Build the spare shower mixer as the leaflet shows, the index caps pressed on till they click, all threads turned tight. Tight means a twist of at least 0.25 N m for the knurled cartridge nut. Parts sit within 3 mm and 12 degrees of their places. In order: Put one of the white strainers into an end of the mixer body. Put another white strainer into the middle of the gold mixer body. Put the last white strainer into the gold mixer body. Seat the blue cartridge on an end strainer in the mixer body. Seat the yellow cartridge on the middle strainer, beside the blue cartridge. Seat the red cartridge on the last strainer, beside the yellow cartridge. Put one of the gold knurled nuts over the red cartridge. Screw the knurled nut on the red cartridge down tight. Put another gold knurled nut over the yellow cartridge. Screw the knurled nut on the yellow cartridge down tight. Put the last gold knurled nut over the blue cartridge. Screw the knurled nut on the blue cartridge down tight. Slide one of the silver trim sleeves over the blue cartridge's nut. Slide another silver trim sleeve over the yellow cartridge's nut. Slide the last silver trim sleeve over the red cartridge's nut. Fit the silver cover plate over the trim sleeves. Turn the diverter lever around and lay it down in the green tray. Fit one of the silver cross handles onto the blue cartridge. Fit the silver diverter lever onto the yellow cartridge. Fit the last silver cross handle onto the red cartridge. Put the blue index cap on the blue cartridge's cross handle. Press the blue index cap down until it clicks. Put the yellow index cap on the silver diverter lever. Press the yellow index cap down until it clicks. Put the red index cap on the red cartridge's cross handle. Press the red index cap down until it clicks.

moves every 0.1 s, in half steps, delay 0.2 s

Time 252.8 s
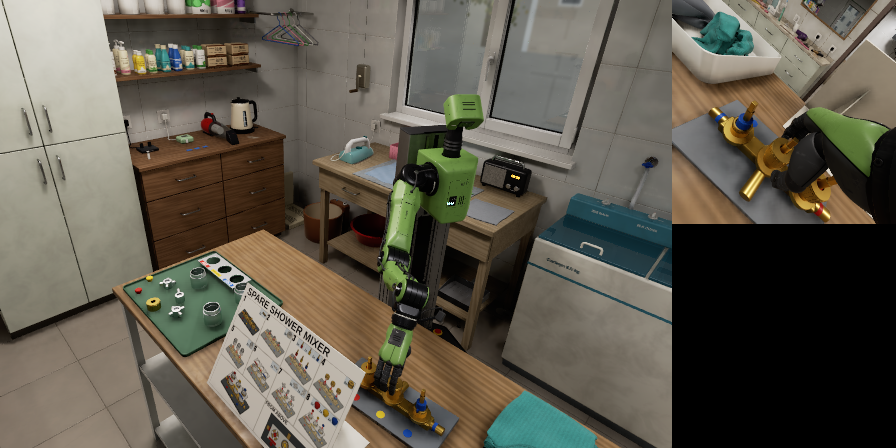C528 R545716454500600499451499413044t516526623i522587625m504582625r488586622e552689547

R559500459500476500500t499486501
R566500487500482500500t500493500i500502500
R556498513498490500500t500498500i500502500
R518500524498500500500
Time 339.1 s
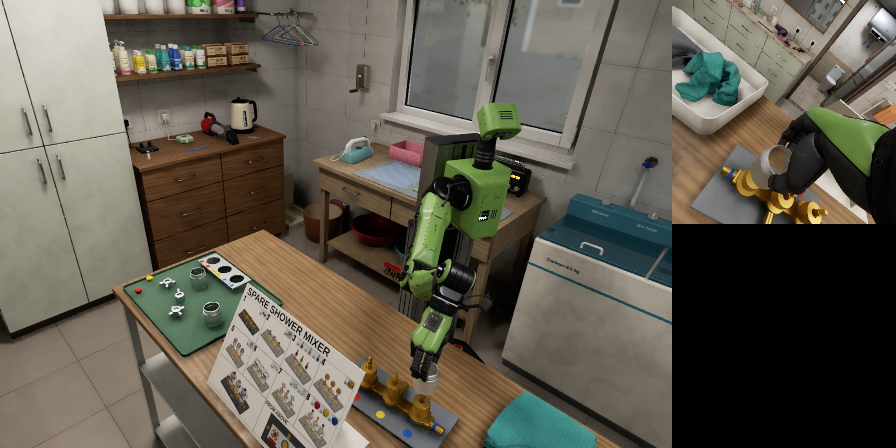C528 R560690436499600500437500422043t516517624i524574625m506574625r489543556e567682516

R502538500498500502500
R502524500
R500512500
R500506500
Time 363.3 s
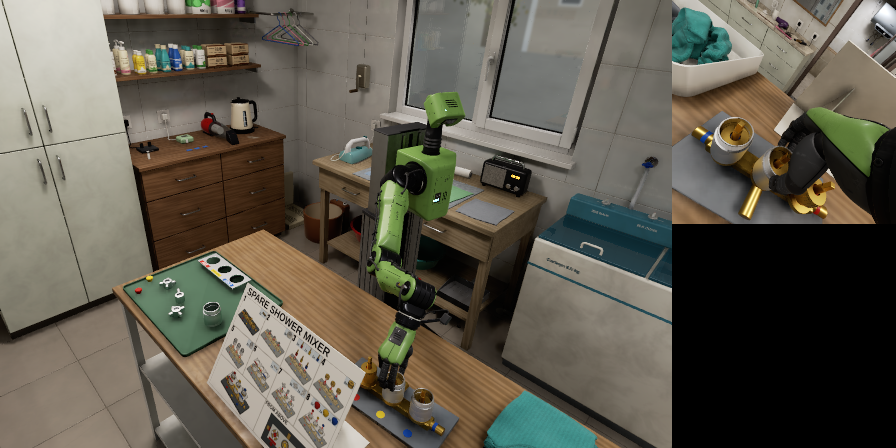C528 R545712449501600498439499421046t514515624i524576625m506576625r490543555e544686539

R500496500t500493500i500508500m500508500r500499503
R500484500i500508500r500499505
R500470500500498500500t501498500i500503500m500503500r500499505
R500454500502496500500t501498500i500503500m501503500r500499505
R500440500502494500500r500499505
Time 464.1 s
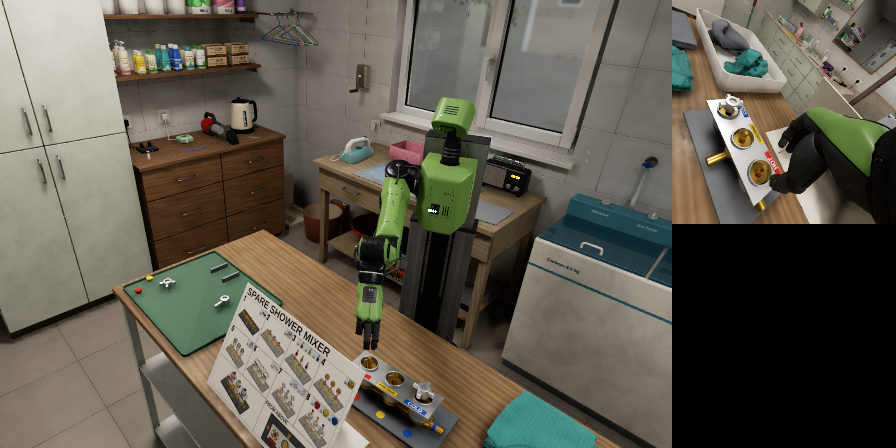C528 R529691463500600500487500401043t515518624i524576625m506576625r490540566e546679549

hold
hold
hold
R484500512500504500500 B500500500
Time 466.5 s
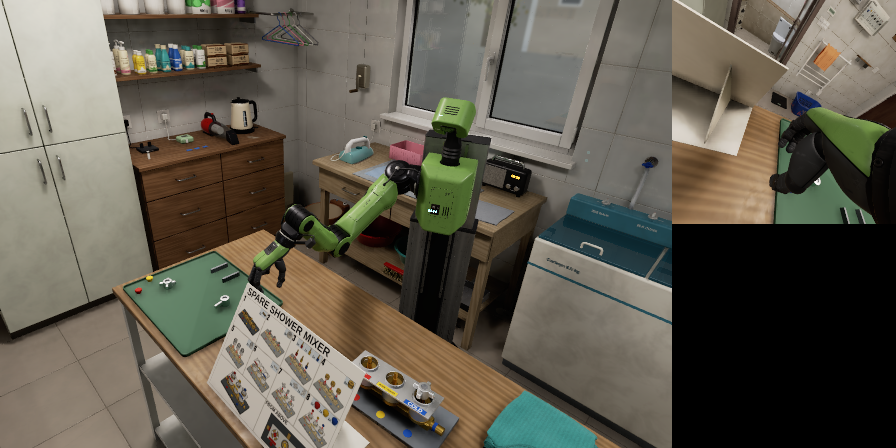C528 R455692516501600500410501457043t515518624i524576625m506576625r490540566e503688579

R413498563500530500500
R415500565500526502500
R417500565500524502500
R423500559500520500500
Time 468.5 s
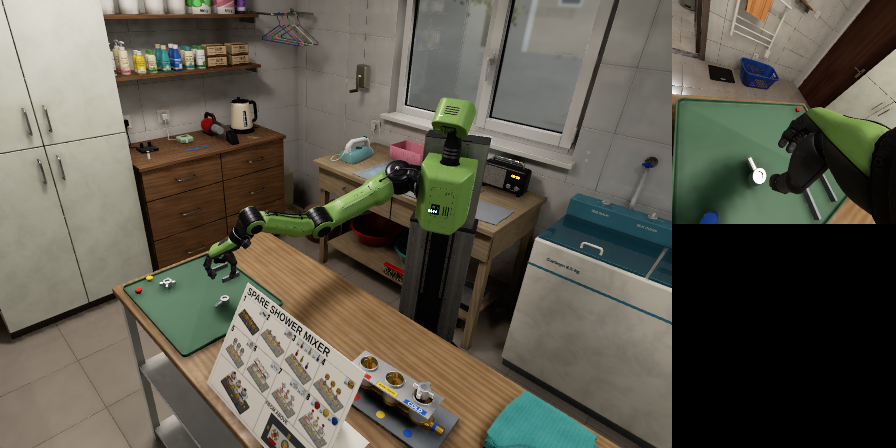C528 R414707545500600500400500502043t515518624i524576625m506576625r490540566e490681594

R502562500
R502548498
R500532498500498502500
R500518500
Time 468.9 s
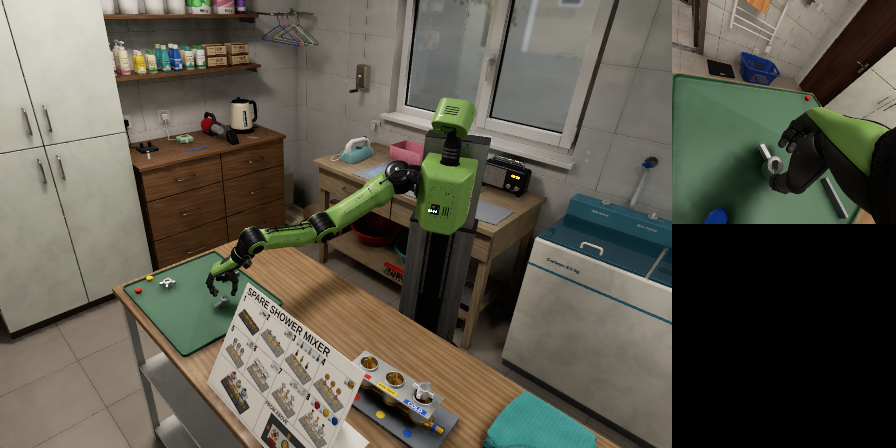C528 R414723545500600500400500503043t515518624i524576625m506576625r490540566e492686596

R500508500500500500500
hold
hold
hold
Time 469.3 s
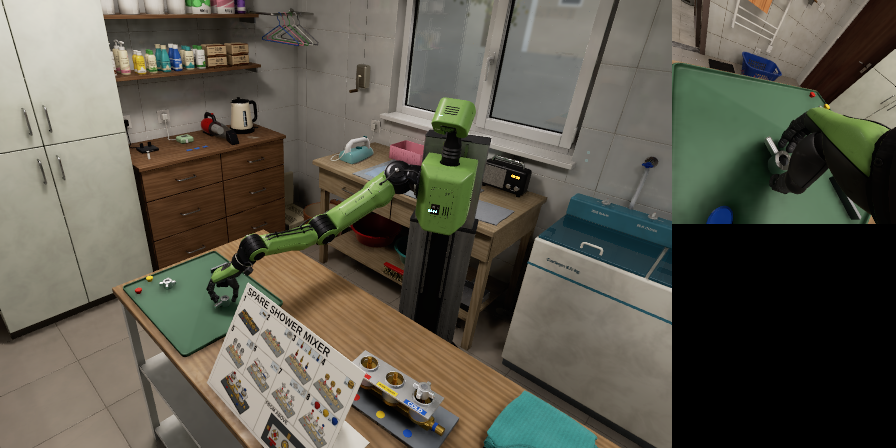C528 R414729545500600500400500502043t515518624i524576625m506576625r490540566e493688596

R500498500t500504500i500496500m500495500
R500496500t500505500
Rt500505500i500496500m500495500
Rt500504500i500496500m500495500
Rt500504500i500496500m500495500
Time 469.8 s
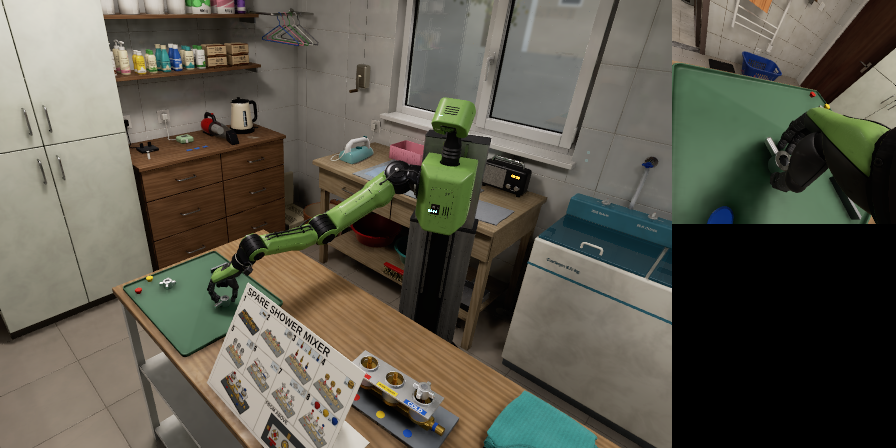C528 R414728545500600500400500502035t515522624i524572625m506571625r490540566e493688596

Rt500504500i500496500m500495500
Rt500504500i500496500m500494500
R500500500t500504500i500496500m500499500
Rt500499500i500498500
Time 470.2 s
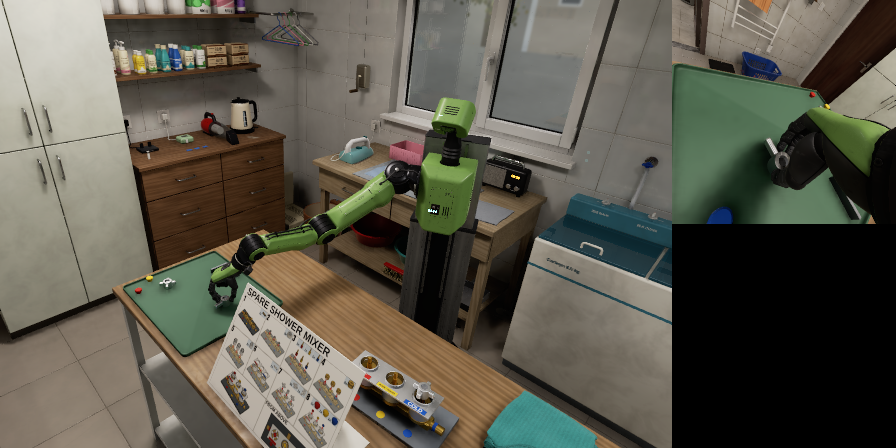C528 R414728545500600500400500502027t515526624i524568625m506566626r490540566e493688596

Rt501508498i500498499m500496498
Rt501515496i499495499m499491497r500500497
R500498500t502522494i499492498m499489496
R500486500t502520494i499492498r500500497
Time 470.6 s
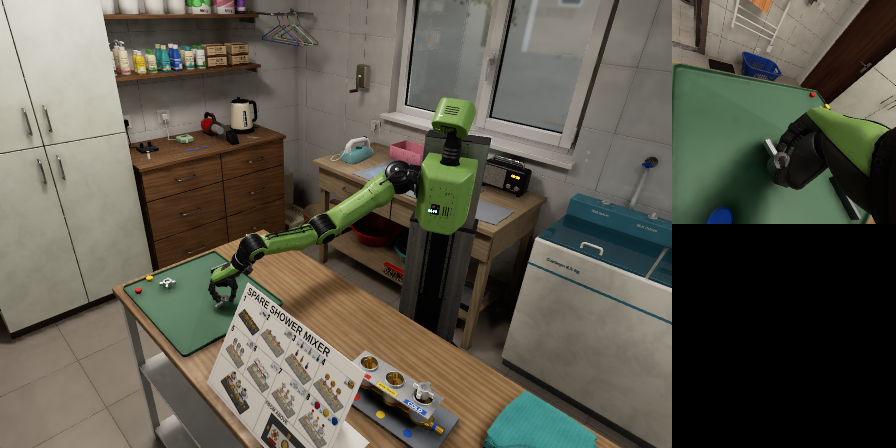C528 R414728545500600500400500502025t515526624i524566625m507565625r490540566e493687596

R500472500t502520494i499491498m500489496r500500497
R500456500500502500500t501519494
R502442500r500500497
R502426500m499488495r500501497
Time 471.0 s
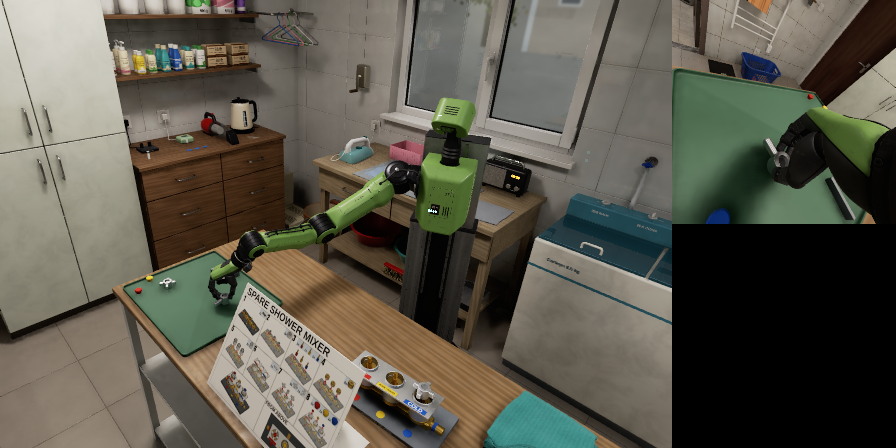C528 R414724545500600500400500502022t515528624i523565625m506565626r490540561e492687596

R500416500
R500410502500498500500
R500410506r500501498
R500422524500504500500
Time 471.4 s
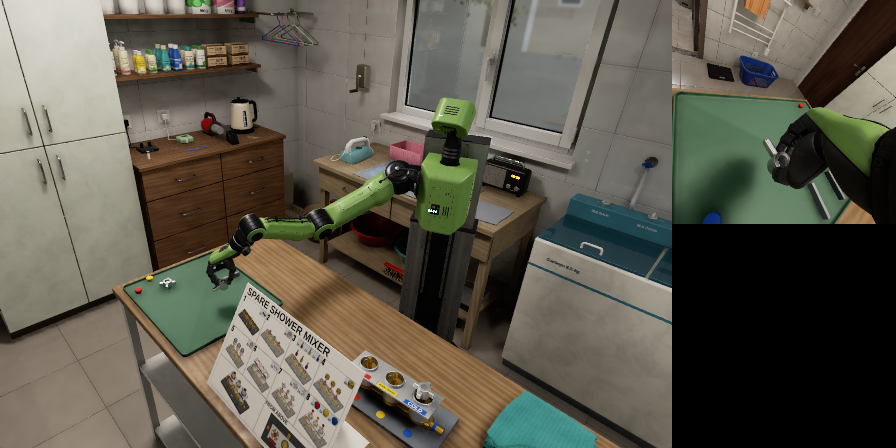C528 R414708545500600500400500503022t515528624i523565625m506565626r490541558e490682595

R501440546500516500500
R499462562500526500500i499492497r500501499
R497480570500530500500
R497492570500534500500
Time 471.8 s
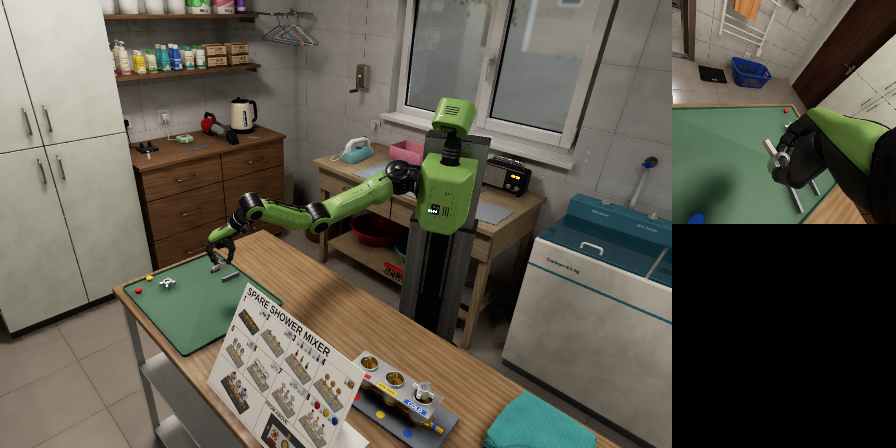C528 R414693552500600500400500510022t515528624i523565625m506565625r490542556e487676596

R497498568500536500500
R499500566500534500500
R499500564502534500500
R501500556500530498500
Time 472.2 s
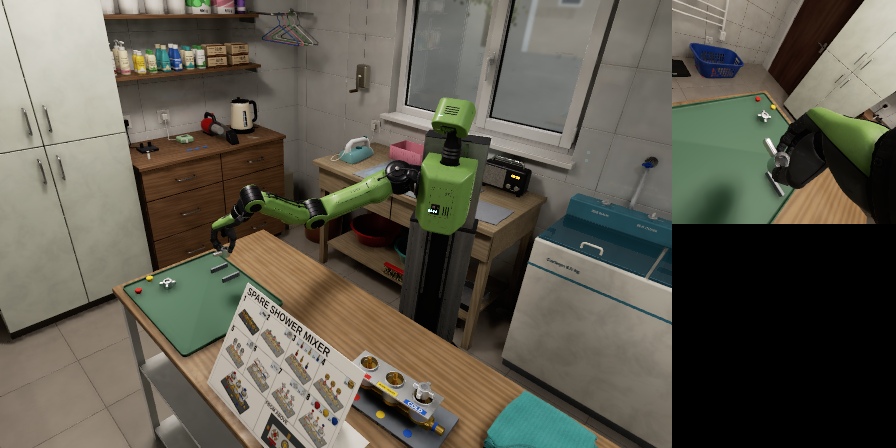C528 R413692566499600499406500535022t515528624i523565625m506565625r490543556e485676604

R501500544500524498500
R500500526500514500500
hold
R502498502
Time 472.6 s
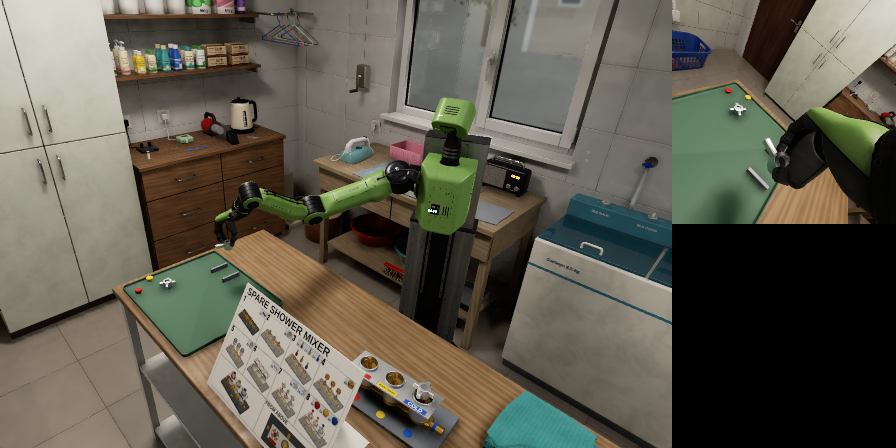C528 R412692577500600500415500553022t515528624i523565625m506565625r490543556e483675609

R502498500500500500500
hold
B499500504
B498500511
B497500520
B495500529
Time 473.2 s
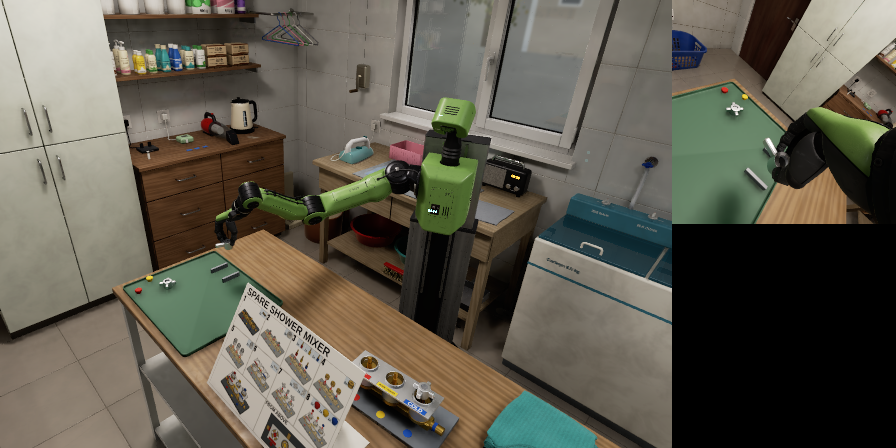C528 R413692577500600500416500554022t515528624i523565625m506565625r490543556e483675610

B494500537
R504498498 B492500544
B491500551
B490499557
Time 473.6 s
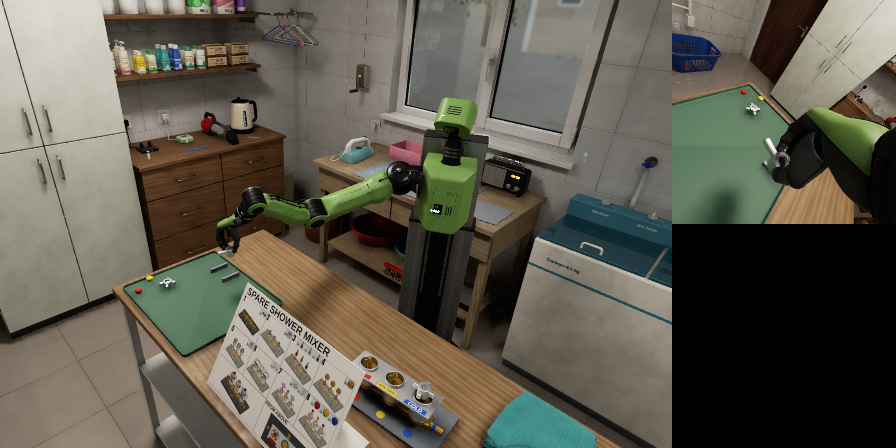C528 R418692563500600500412500547022t515528624i523565625m506565625r490543556e485675601

B489499563
B488499567
B488499572
R502498500 B487499576
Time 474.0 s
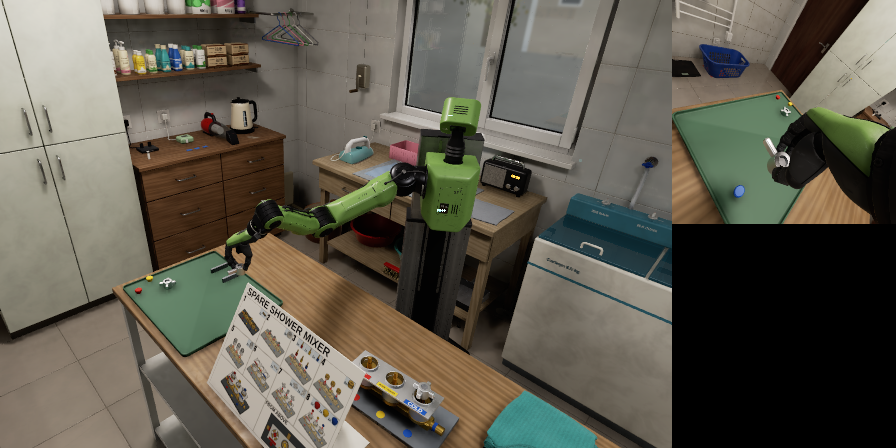C528 R433692536500600500405500531022t515528624i523565625m506565625r490543556e493676585

B486499579
B486499581
B486499583
B486499583
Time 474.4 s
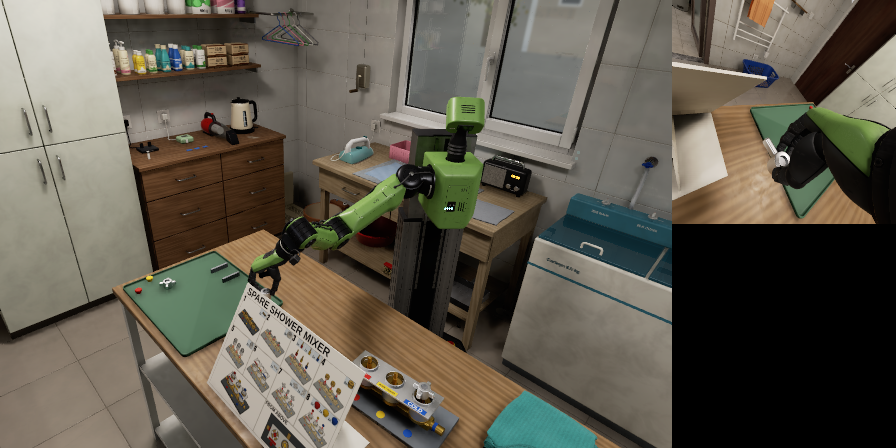C528 R459692504500600500400500509022t515528624i523565625m506565625r490543556e506676566

R502500498500498500500 B486499584
B486499581
R500498500t500520494m500489496 B486499579
B486499577
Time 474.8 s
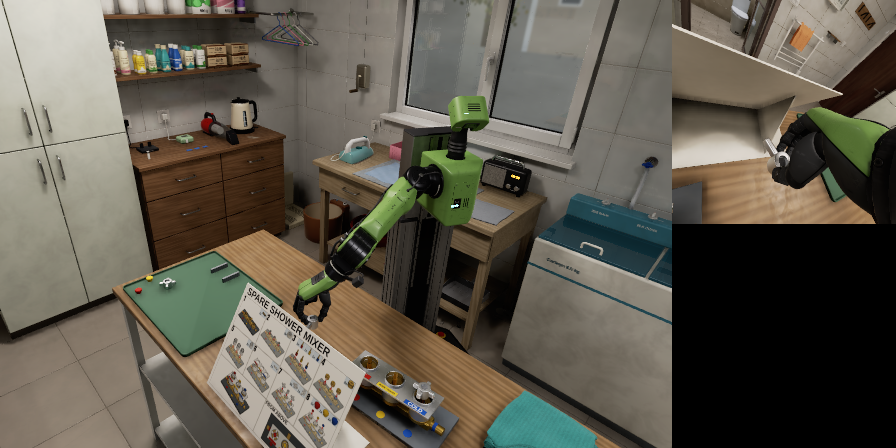C528 R496692477500600500401500483022t515528624i523565625m506565625r490543556e526676549

B487499572
B489499567
B490499562
R500500500 B490499558
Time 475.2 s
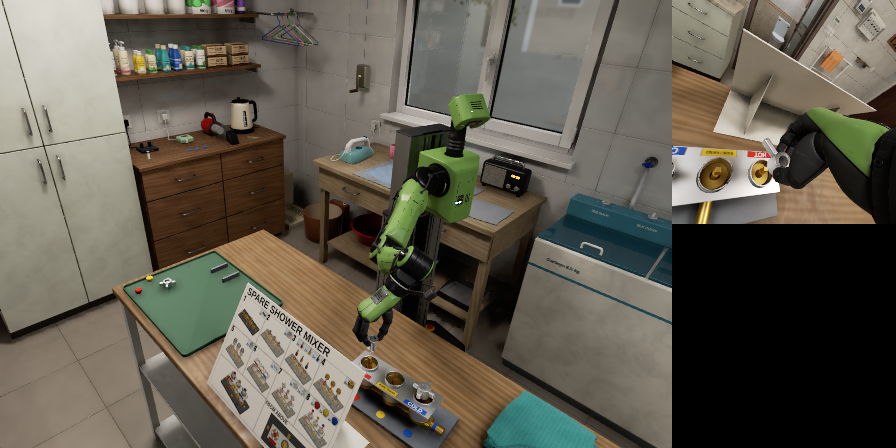C528 R535692461500600500408500461022t513528624i523564625m506565626r490543556e548676538

B491499551
R498498502 B492499544
Rt503520494i499493498m499488495 B494499535
R498498500 B495499527
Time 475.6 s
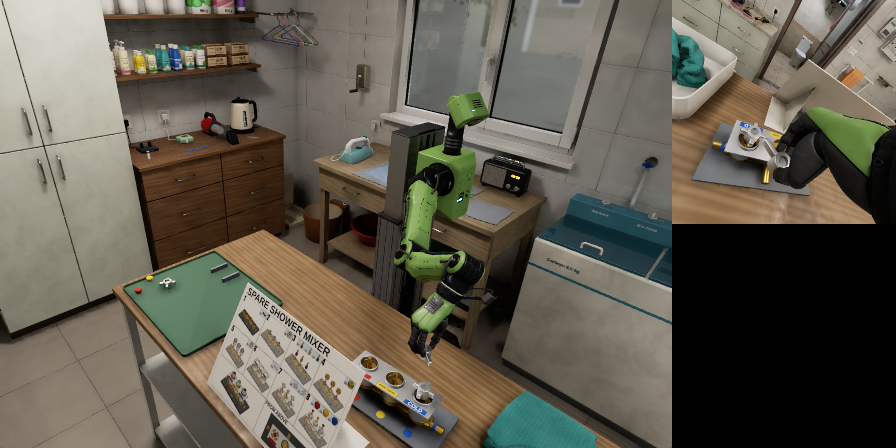C528 R567692455500600500416500445022t513528624i523564625m507565626r490543556e566676533

B497499520
B498499512
R498498500500502500500 B500499505
B505499501
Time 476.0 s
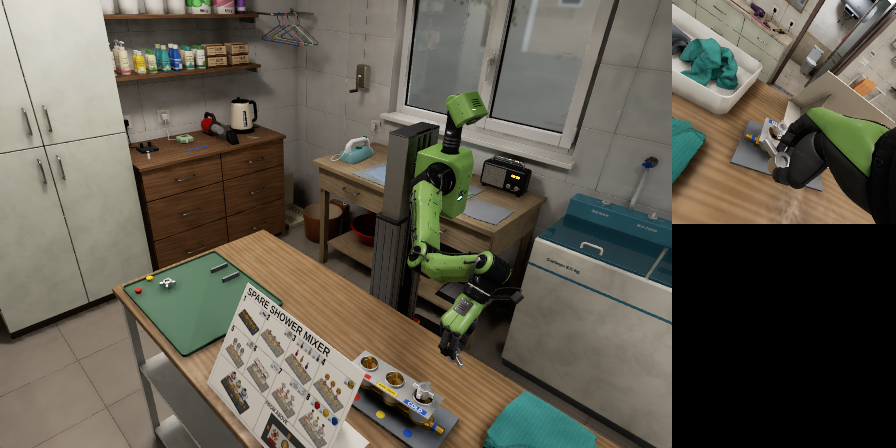C528 R582692455500600500422500438022t514528624i523565625m506565626r490543556e575676532

B512499500
B520500501
B528500503
B536500504
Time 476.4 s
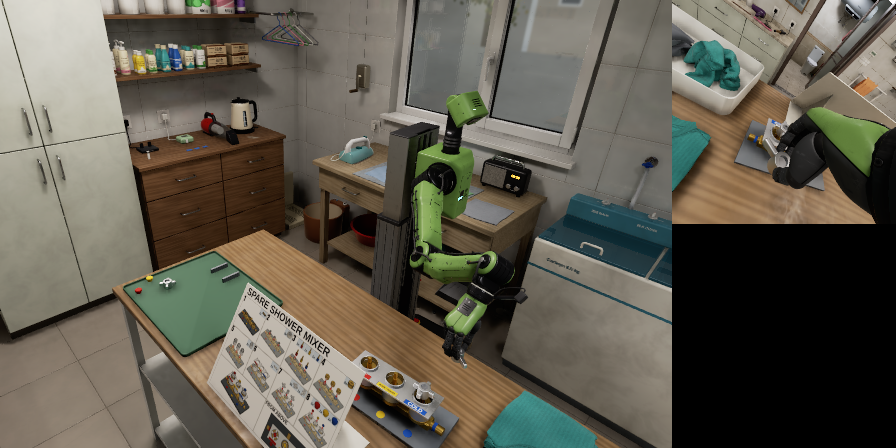C528 R584691453500600500421500438022t514528624i523565625m506565626r490543556e577675530

B542500503
B548500503
B553500503
B558500503
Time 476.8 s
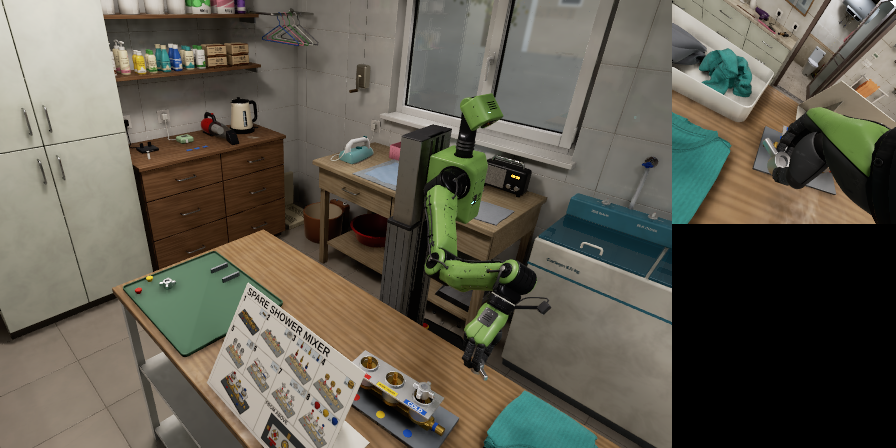C528 R595691444500600500421500438022t514528624i523565625m506565626r490543556e588675521

B563500502
B567500502
B569501502
B571501502
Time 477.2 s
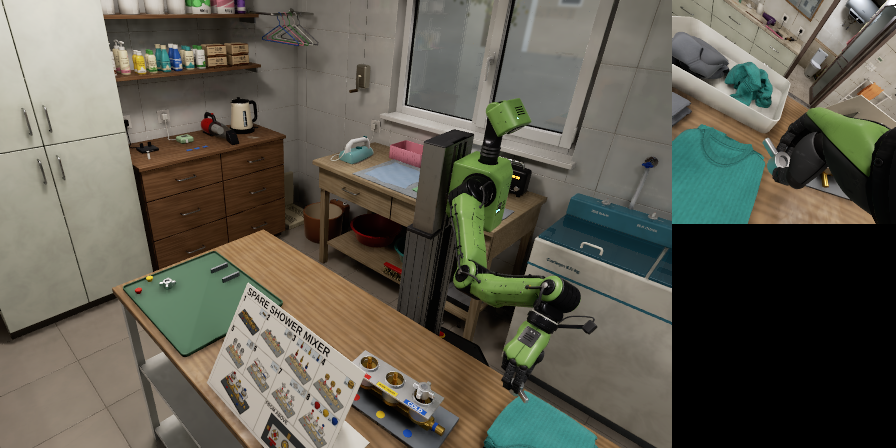C528 R614691428500600500421500438022t514528624i523565625m506565626r490543556e607675505

B571501501
B572500499
B572500499
B570500500
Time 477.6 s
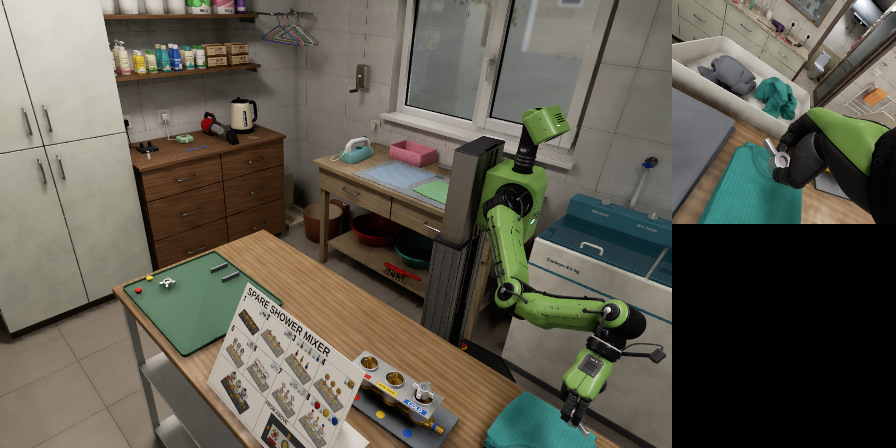C528 R638692408500600500422500438022t514528624i523565625m506565626r490543556e630675485

B567501501
B564501500
B561500498
B555500497
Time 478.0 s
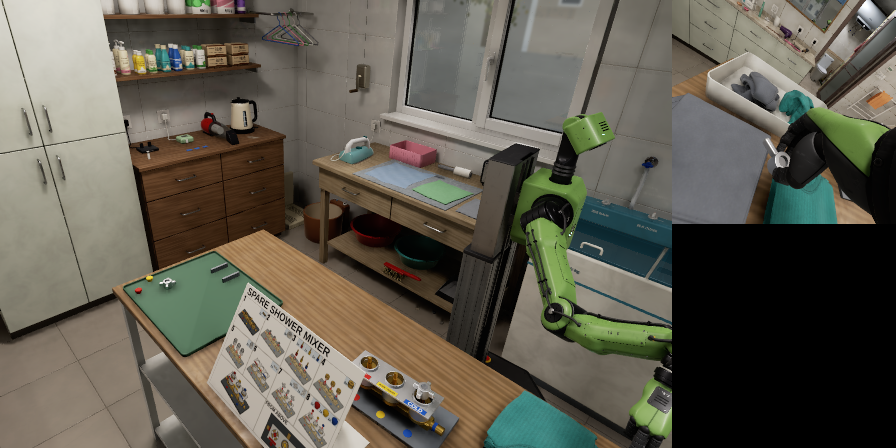C528 R662692388500600500422500438022t514528624i523565625m506565626r490543556e654675465

B550500499
B545500500
R500498502 B538500500
B531500500
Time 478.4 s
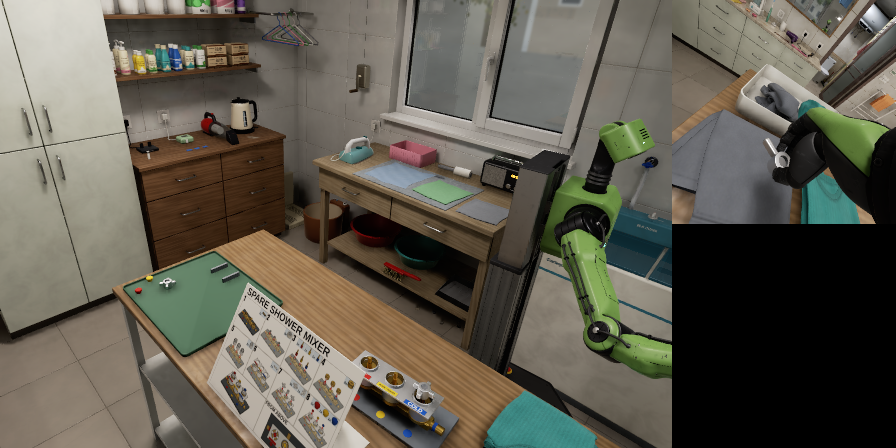C528 R680692372500600500421500438022t514528624i523565625m506565626r490543556e672675450

B523500500
B515500500
B508500500
B502500496
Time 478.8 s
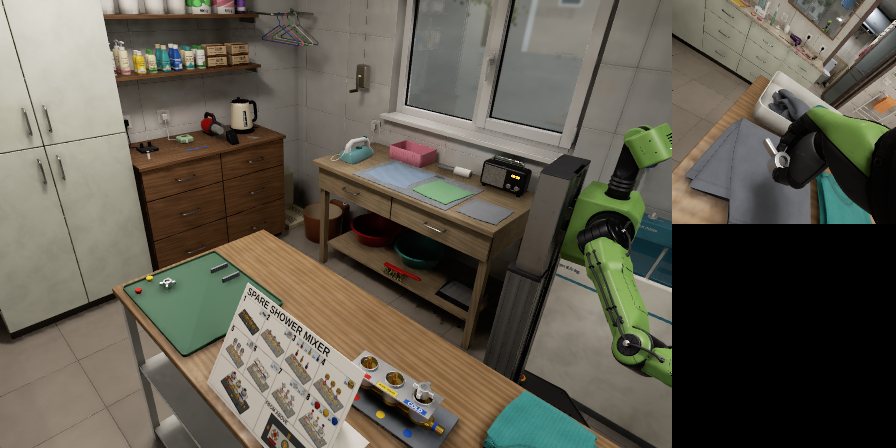C528 R691692363500600500421500438022t514528624i523565625m506565626r490543556e683675441

B498500488
B495500476
R496498500 B494501464
B492501453
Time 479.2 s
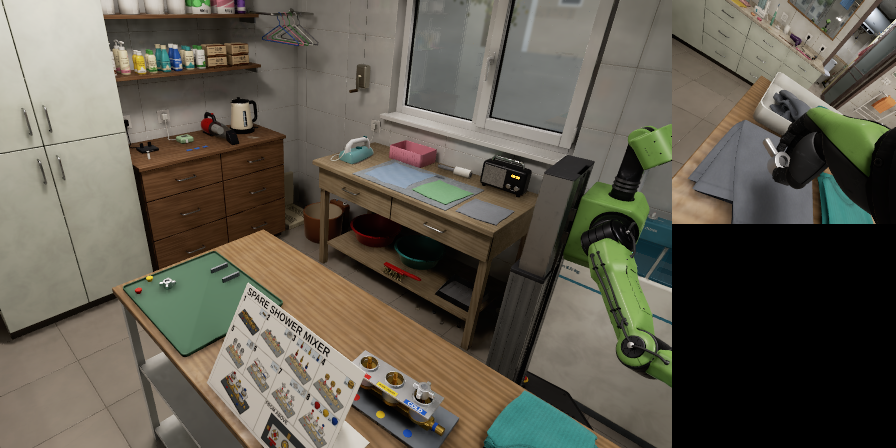C528 R690692363500600500421500439022t514528624i523565625m506565626r490543556e683675440

B491501445
R498496502 B490501438
B488501431
R498498502 B487501426
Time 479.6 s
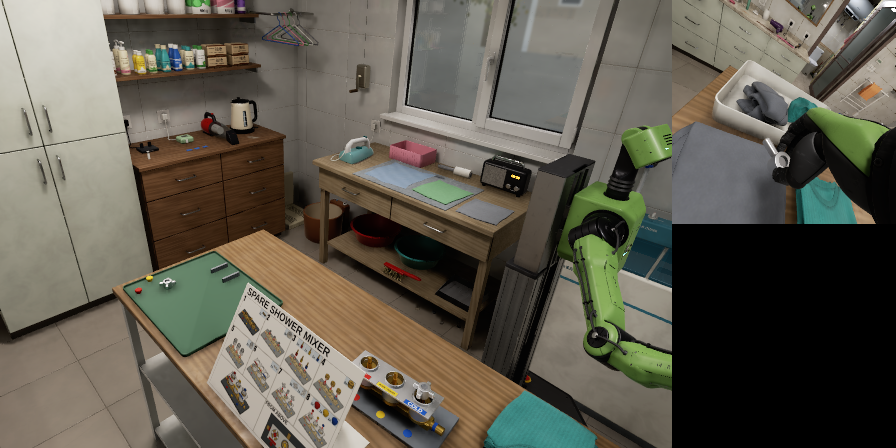C528 R661692369500600500413500450022t514528624i523565625m506565626r490543556e664675447

B487501423
B487501422
B487501422
B487501424
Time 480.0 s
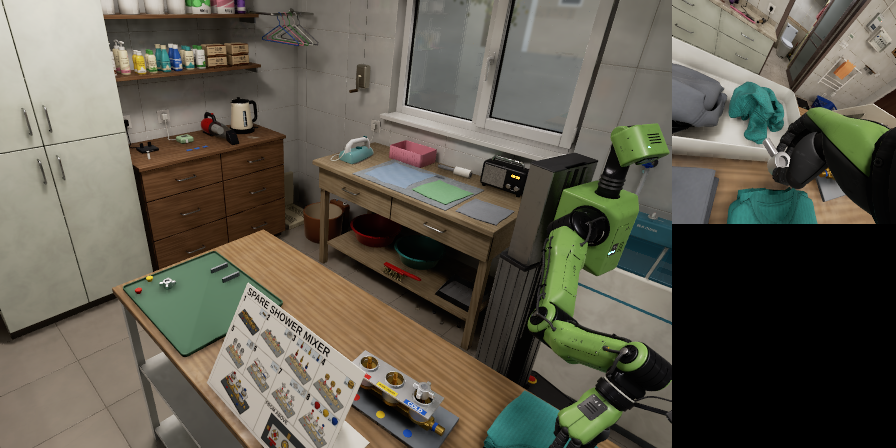C528 R615692389500600500405500470022t514528624i523565625m506565626r490543556e636675463

B488501428
B489501434
B490501441
B491501450
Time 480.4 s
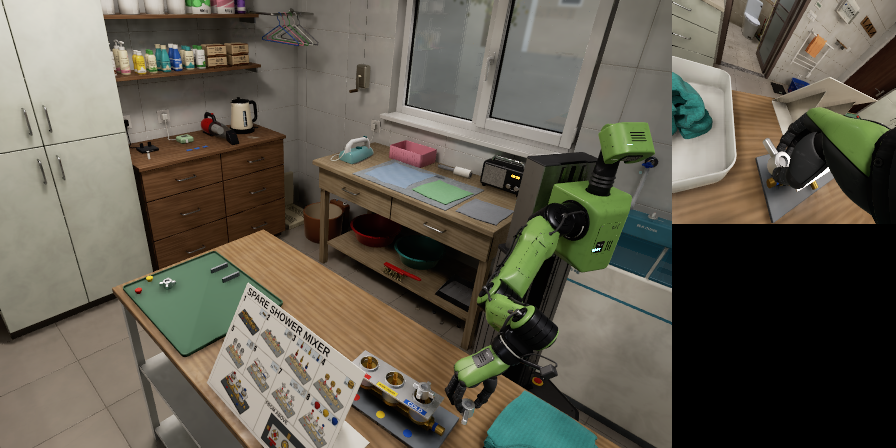C528 R574692418500600500400500493022t514528624i523565625m506565626r490543556e612675486

R504498500 B493501459
B495501470
R504500498 B497501481
Rt503520493
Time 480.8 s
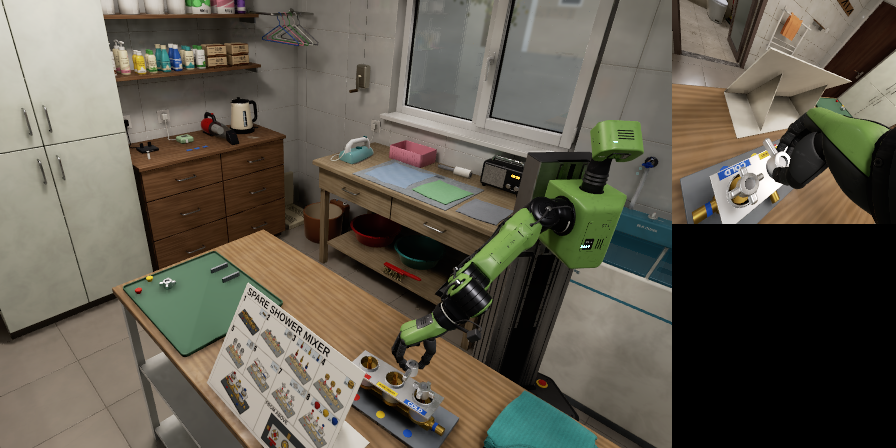C528 R551691444500600500400500508022t514528624i523565625m506565626r490543556e598675505

R504500498
hold
hold
hold
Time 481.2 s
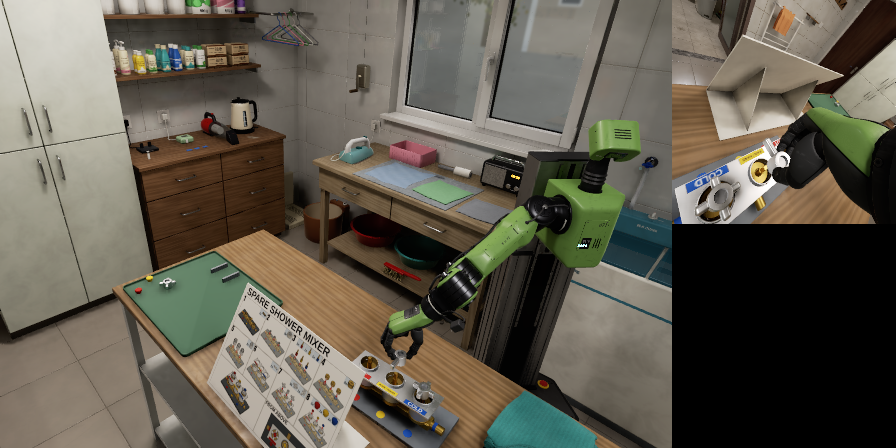C528 R547692450500600500401500512022t515528624i523565625m506565626r490543556e596675510

R494508500498504500500
R488518500496508498500
R490528500496512498500
R496528500496514498500
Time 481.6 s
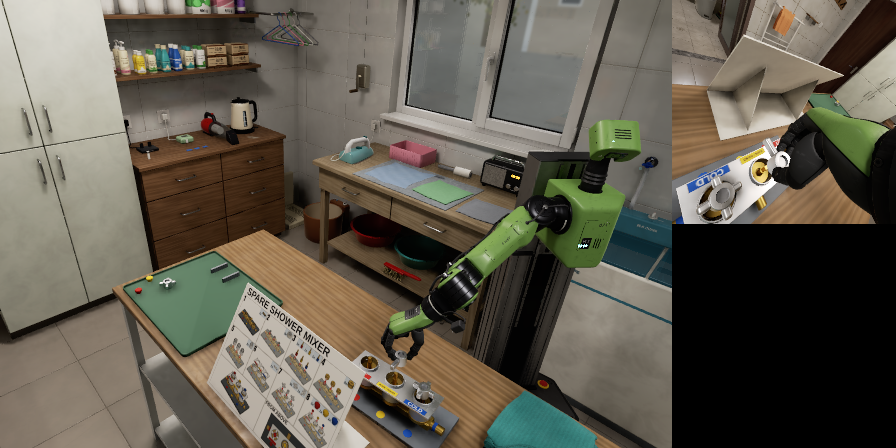C528 R547692449500600499401500513022t515528624i523565625m506565626r490543556e596676509

R500522500
R502512500500504500500
R502506502
hold
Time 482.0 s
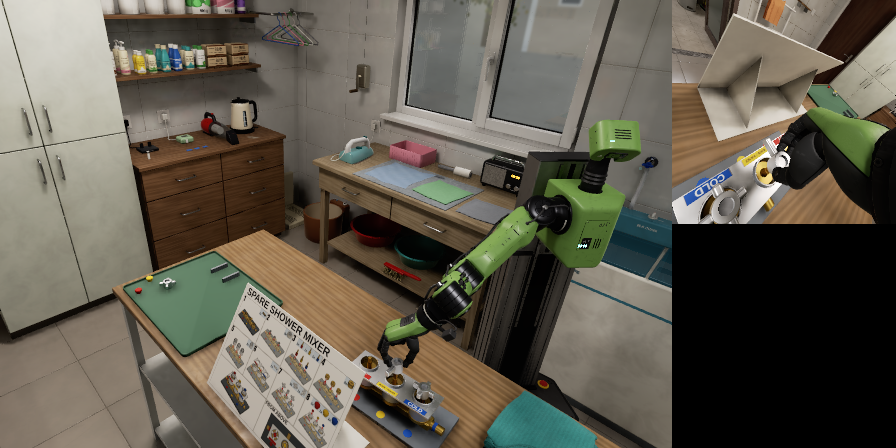C528 R545698449501600497402502521022t515528624i523565625m506565626r490543556e597676509

R500500500
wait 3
R502500500
R502502500498502500500
R502506500
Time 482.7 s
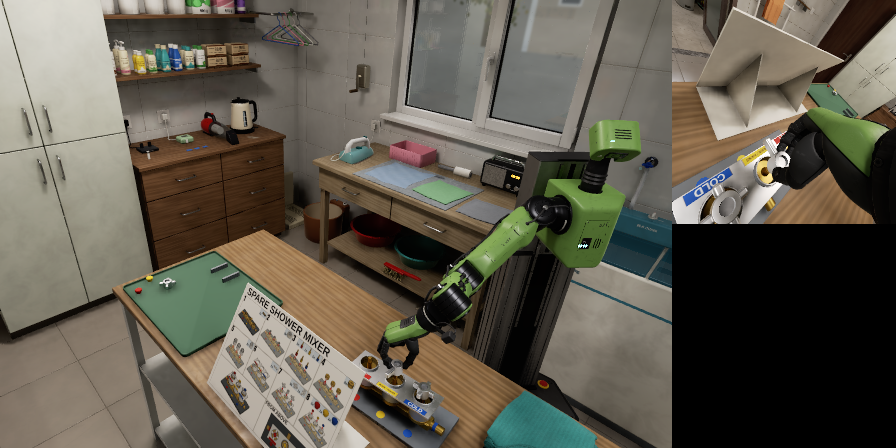C528 R545699449501600497402502521022t515528624i523565625m506565626r490543556e597677509

R500508500500502500500
R500510500t501519494i500493498m500488495
R500508500500502500500
R502510500
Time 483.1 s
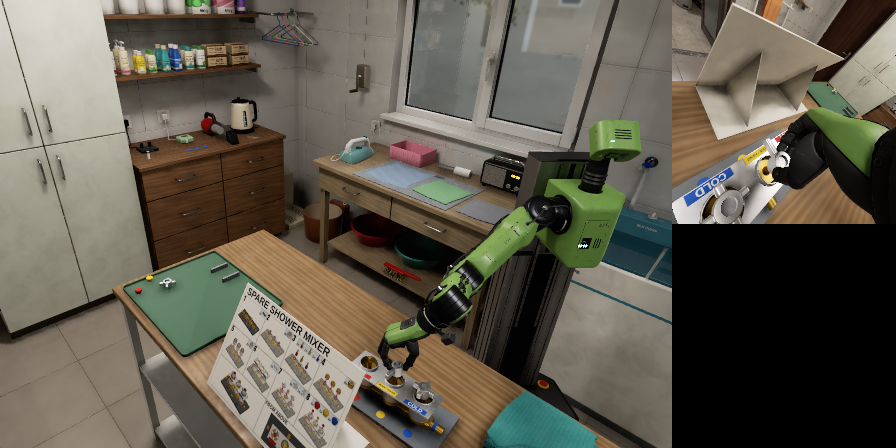C528 R545700449501600497403502523022t515528624i523565625m506565626r490543556e597677509

R502510500
R502508500500502502500
R502508500
R502508500500502500500
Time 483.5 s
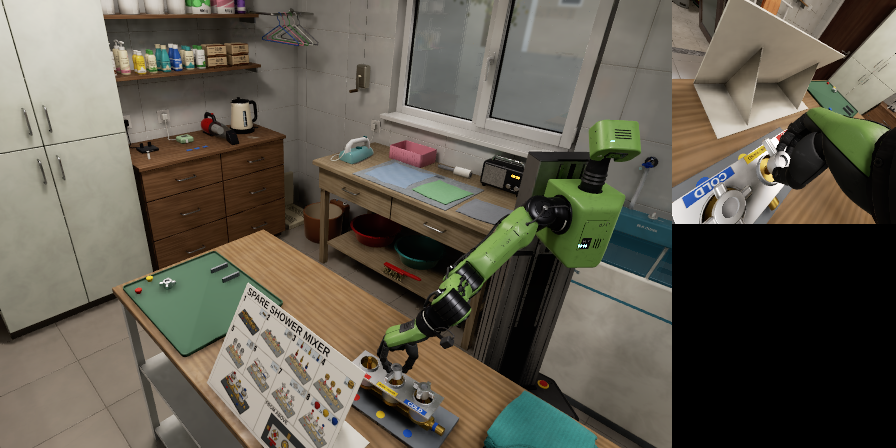C528 R545703449501600497403502524022t515528624i524565625m507565626r490543556e597678510

R500508500
hold
R502498500
hold
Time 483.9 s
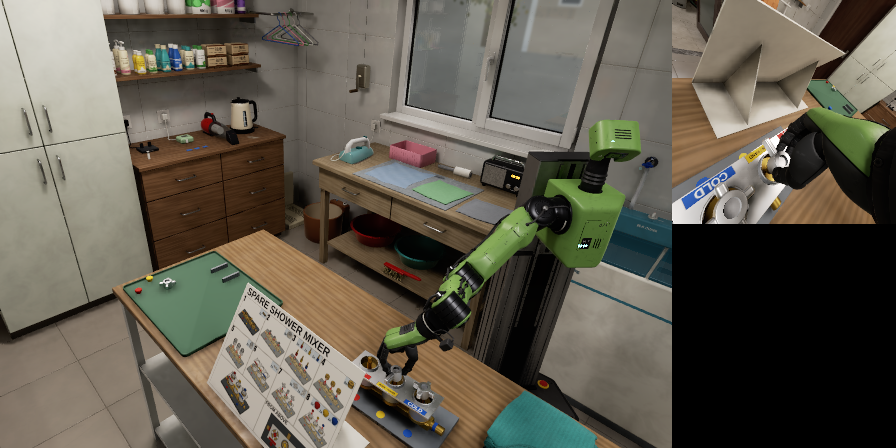C528 R545704449501600496403501525022t515528624i524565625m507565625r490543556e597679510

hold
hold
hold
hold
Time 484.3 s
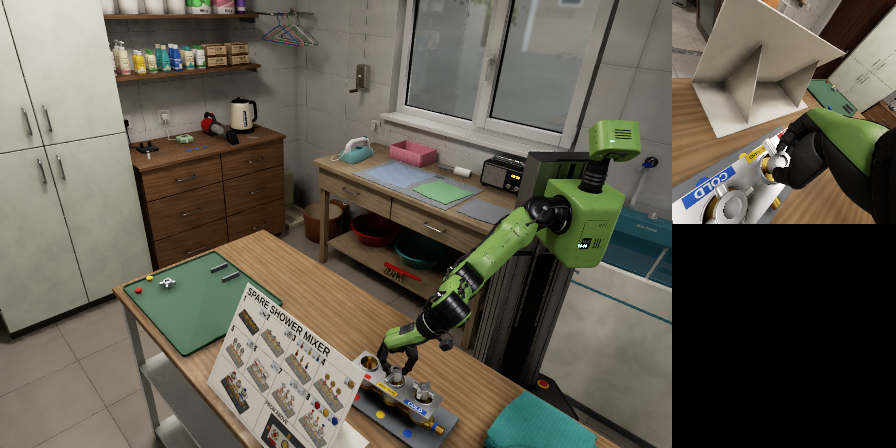C528 R545704449501600497403502525022t515529624i524565625m507565625r490543556e597679510

Rt501512497i499496499m499492497
Rt500502500i500499500m500499500
R502498500t500499500i500501500m500501500
Rt500498500i500503500m500502500
R500498500t500497500i500504500m500503500
R500496500t500494500i500506500m500507500r500499502
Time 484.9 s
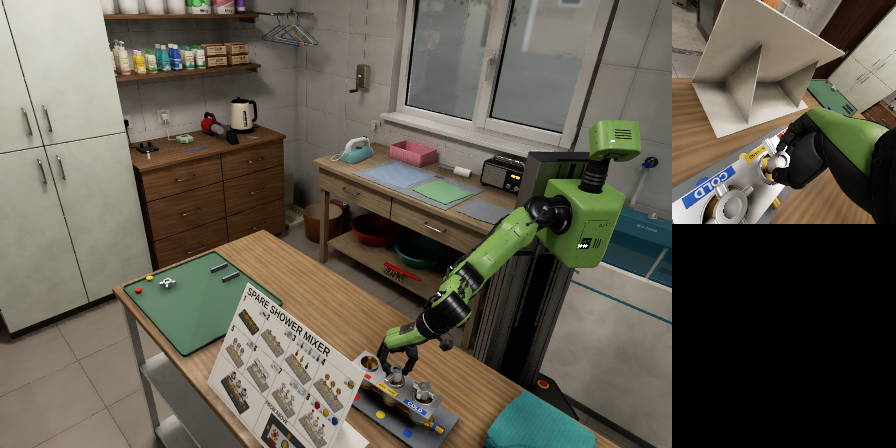C528 R545704449501600497403502525024t515527624i524566625m507567626r490543556e597679510

R500488500500498500500t500492500i500507500m500508499r500499505
R500478500500496500500r500499505
R500470498502490500500r500499506
R502464496502486502500m499500500r500499505
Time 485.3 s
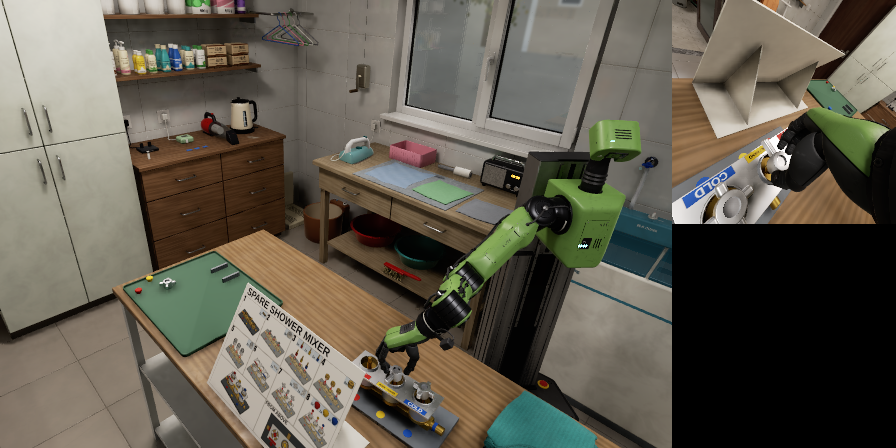C528 R545703449501600497403502524036t515522624i524572625m507573626r490542558e597678510

R502464490504480502500r500499504
R500470482504474500500
R500476474502472500500r500500501
R502482468502472502500r500500501
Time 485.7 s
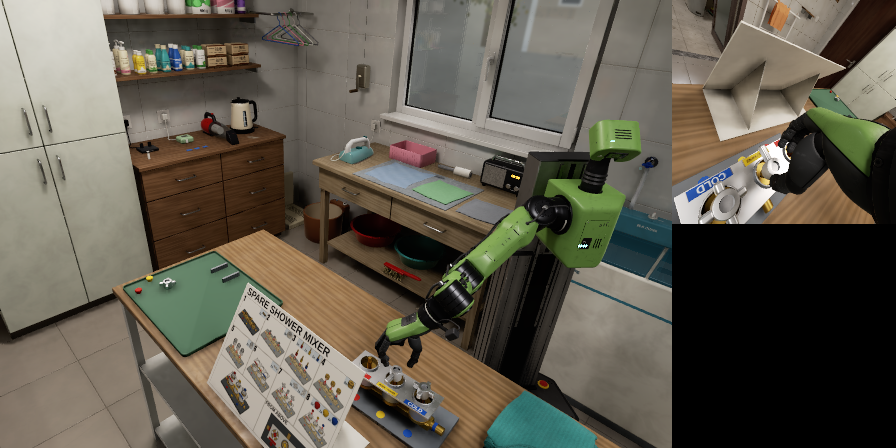C528 R545696448500600499401501514042t515518624i524575625m506575625r490541565e596676509

R502490468500476502500
R502496470500480500500
R500498482500488500500
R500500494
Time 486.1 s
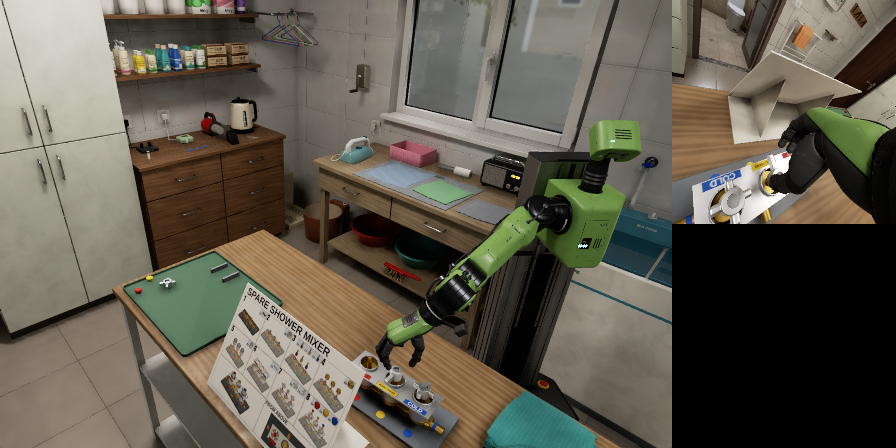C528 R545692442500600500400500494042t515518624i524575625m506575625r490540566e598674506

hold
hold
B500500501
B501500506
